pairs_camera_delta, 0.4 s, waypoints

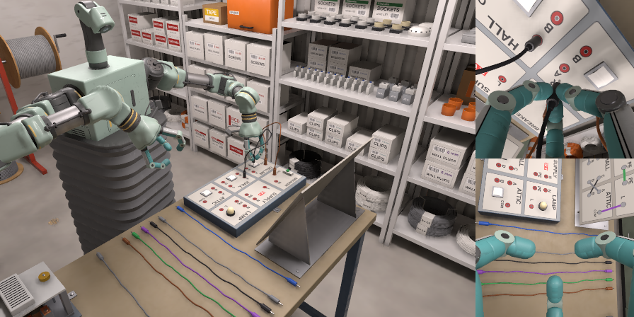R -184 -13 1021, 59 52 62, 43 45 -78, 44, tips 0 -30 133, 26 15 133, -26 15 133. L 63 -7 1456, 11 95 30, -52 -20 83, 7, tips 0 10 146, 10 -6 146, -11 -6 146. Base. Camera 841, -1 -86 -50

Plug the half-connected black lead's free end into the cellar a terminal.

R: position x=-49 y=+26 z=-40 rotation rx=-0.1 ry=-0.2 rz=+0.2 thumb thumb_x=+0 thumb_y=+0 thumb_z=+1 index index_x=+0 index_y=+0 index_z=+0 middle middle_x=+0 middle_y=+0 middle_z=+0 | L: position x=+0 y=+17 z=+10 rotation rx=+0.0 ry=+0.1 rz=-0.1 grip=+3 thumb thumb_x=+0 thumb_y=-17 thumb_z=-11 index index_x=-24 index_y=+14 index_z=-18 middle middle_x=+24 middle_y=+13 middle_z=-17 | base forward=+0 left=+0 turn_left=+0.0
